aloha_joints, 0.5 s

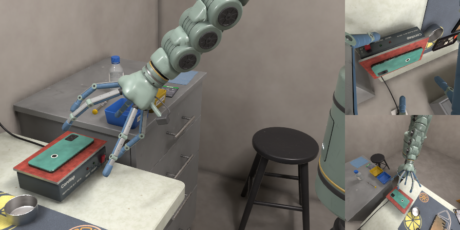R joints -20 17 -12 24 -8 -5 27, 642 335 134, 63 32 -71, 63 32 71, 145, tips 0 -79 192, 135 -44 168, 46 64 192, -46 63 192, -135 -44 168. Torso joints 123. Camera 148 977 580, 37 -82 -45, -91 -42 1
[-0.342, 0.304, -0.215, 0.420, -0.136, -0.087, 0.469, 0.79, 0.000, -0.079, 0.192, 0.135, -0.044, 0.168, 0.046, 0.064, 0.192, -0.046, 0.063, 0.192, -0.135, -0.044, 0.168, 0.123]

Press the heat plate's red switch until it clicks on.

[-0.342, 0.304, -0.215, 0.420, -0.136, -0.087, 0.469, 1.00, 0.000, -0.100, 0.191, 0.096, -0.031, 0.192, 0.059, 0.082, 0.192, -0.059, 0.081, 0.192, -0.095, -0.031, 0.192, 0.123]
